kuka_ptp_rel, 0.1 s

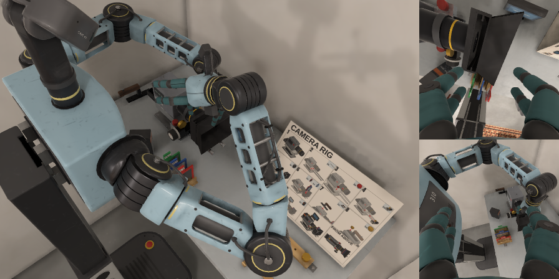R joints 46 59 0 138 128 -81 95, 282 -108 587, 4 84 -54, 96 -18 -22, 112, tips 19 -66 131, 19 66 131, -19 66 131, -19 -66 131. L joints 89 19 -99 91 -89 81 -2, 452 19 270, -4 0 -100, 28 -96 -1, 76, tips 19 45 131, 19 -47 132, -19 -47 132, -19 45 131. Torso joints 919. Base. Camera -53 -579 1113, 41 47 -78, 75 -66 0

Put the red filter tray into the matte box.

R: PTP_REL {A1 -0.24, A2 0.00, A3 0.09, A4 0.08, A5 -0.08, A6 0.03, A7 -0.08}
L: PTP_REL {A1 -0.21, A2 0.97, A3 -0.14, A4 2.94, A5 0.04, A6 -1.72, A7 8.30}
L: GRIP(57.2)
L: SET_thumb({thumb_x 0.0, thumb_y -3.5, thumb_z 0.1})
L: SET_index({index_x 0.0, index_y 1.4, index_z 0.0})
L: SET_middle({middle_x 0.0, middle_y 1.6, middle_z 0.1})
L: SET_ring({ring_x 0.0, ring_y -3.2, ring_z 0.1})
